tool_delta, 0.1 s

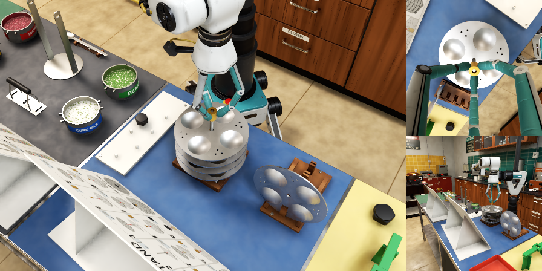R 19 697 608, 0 100 0, 57 0 82, 15, tips 0 -14 199, 12 7 199, -12 6 199. Base. Camera 879, 0 79 62, 100 0 0

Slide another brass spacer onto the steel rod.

R500500517500500500485t500506498i490494496m509494497 B500500500
